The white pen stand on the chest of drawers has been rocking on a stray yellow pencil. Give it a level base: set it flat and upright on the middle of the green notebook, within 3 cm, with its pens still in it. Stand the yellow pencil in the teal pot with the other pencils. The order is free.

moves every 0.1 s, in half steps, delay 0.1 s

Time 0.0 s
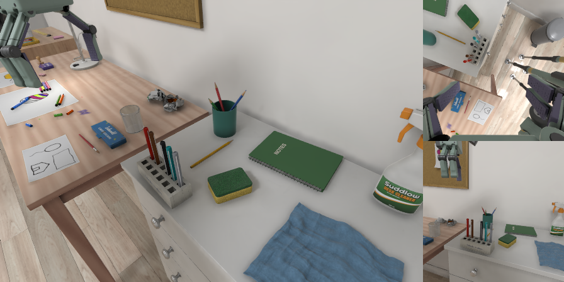C537 R439535347506600493460496408120e372523393

hold
R502502501
R505512507496504499500e493506505
R512530517488508498500e480516512
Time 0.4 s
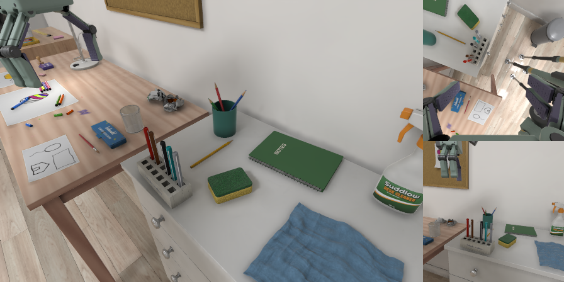C537 R439535347506600493460496408120e372523393

R517548530484514497500e469528519
R521564538478518492500e458538522
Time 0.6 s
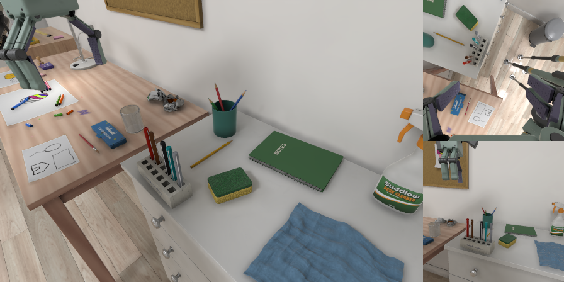C537 R441538349506599489458493410120e370524394

R523580545475522487500e443548525
R522592552471524481500e433554525
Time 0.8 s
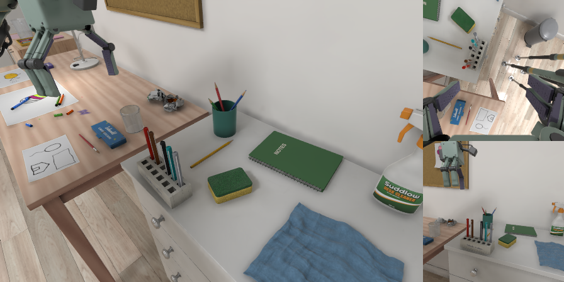C537 R443545353507598481451487414120e366528397

R520598558469524474500e425560521
R514600558471520469500e419564516
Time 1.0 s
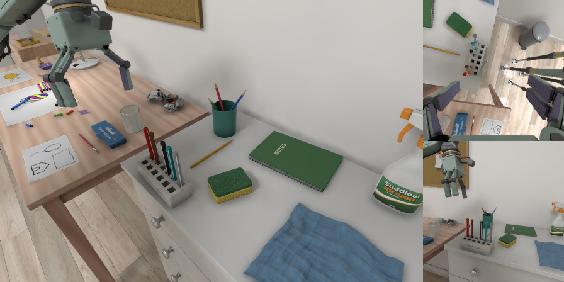C537 R445555358511595470443482420120e359534399

R508600556477516462500e414568509
R503594552481514461500e418562502
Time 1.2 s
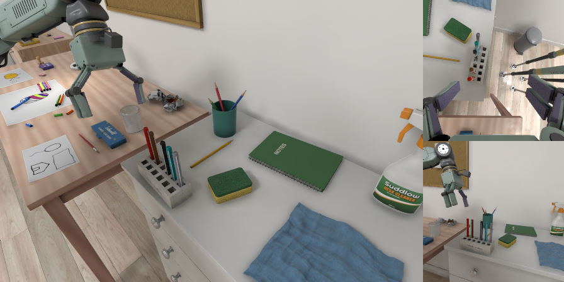C537 R447566365519589459435480427120e351541401

R500586547486510460500e423560496
R500574541491506464500e434550492
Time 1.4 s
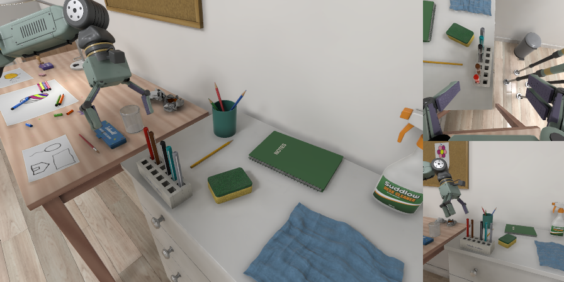C537 R448576370528582451428484432120e342548401

R497558532494504469500e448542491
R496542523496502476500e461530491
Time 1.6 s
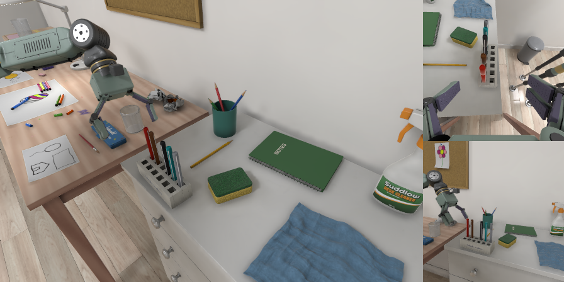C537 R447584375538576447425492435120e335554401

R496526515499500486500e472518493
hold
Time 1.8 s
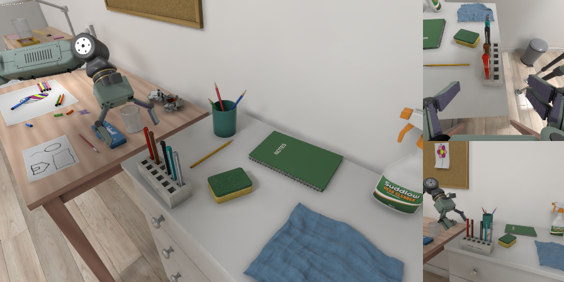C537 R447589378545571445424498435120e331557400

R500502500
hold
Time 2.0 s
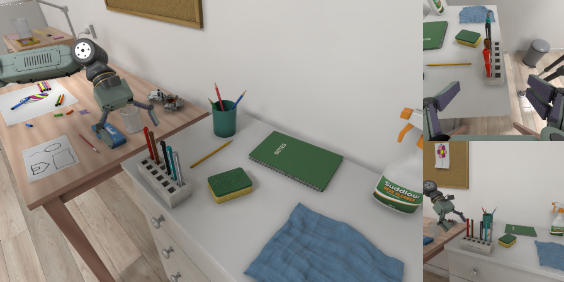C537 R447591378547570445424500435120e329558399

R500500500500500500500
R500500500500500500470
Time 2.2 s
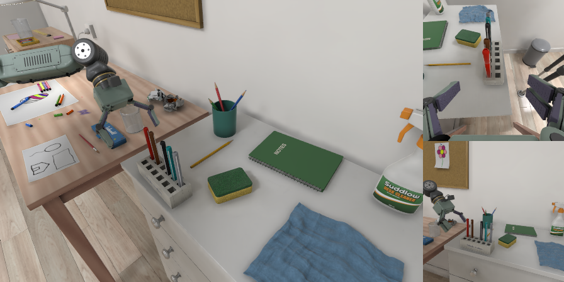C537 R447591378546570446424500435120e329558399

R506508492
R513522485
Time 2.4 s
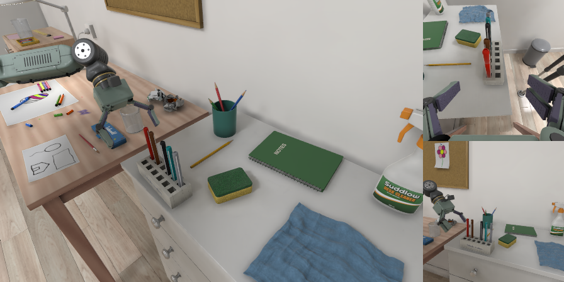C537 R447591378546570446424500435119e329558399

R524538471
R533552460
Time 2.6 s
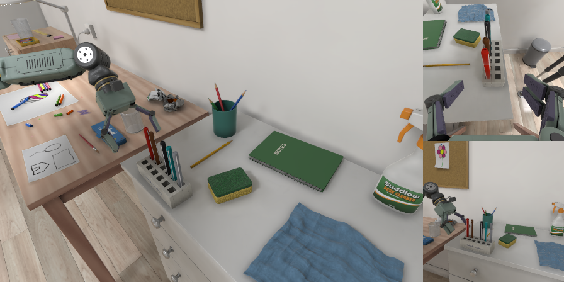C537 R449594376546570446424500435106e330559400

R534554458
R531546466500498500483
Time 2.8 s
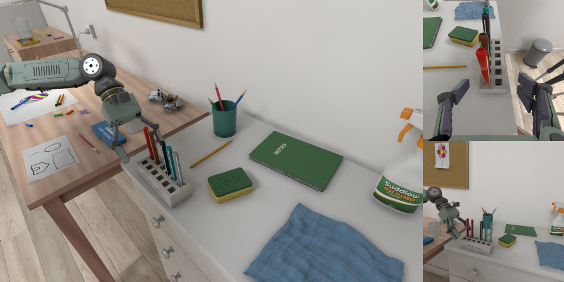C537 R453600371546570445424500435090e333561401

R523534472
R517526480
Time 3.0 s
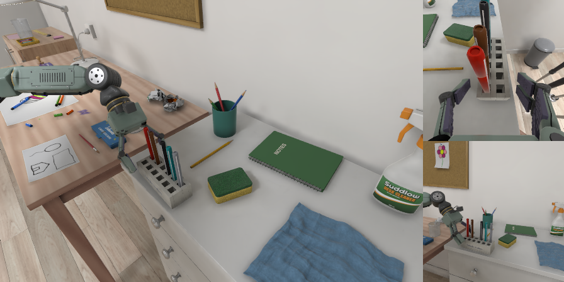C537 R456604368546570446424499435089e336562402

R509514489
hold
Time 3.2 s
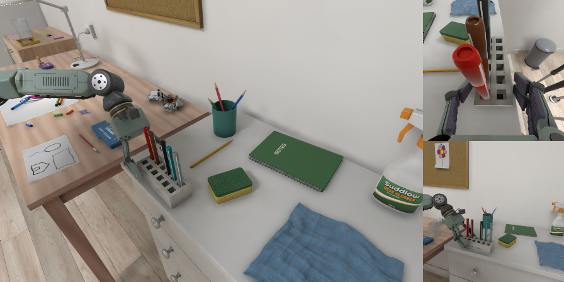C537 R457607366546570446424499435076e338563403

R500500500
R500500500501500498474
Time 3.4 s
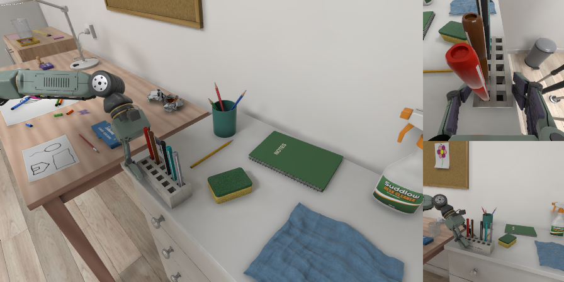C537 R457607366546570446424499435076e339563403

hold
hold
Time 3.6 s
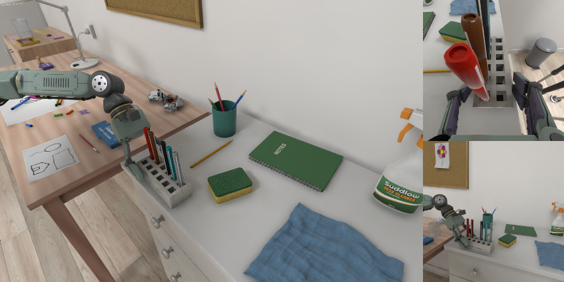C537 R457607366547570446424500435074e339563403

hold
hold
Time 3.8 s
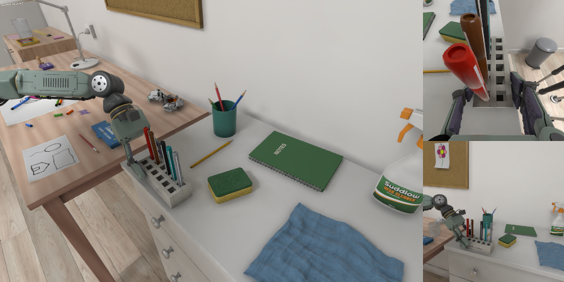C537 R457607366547570446424500435060e338563403

hold
hold
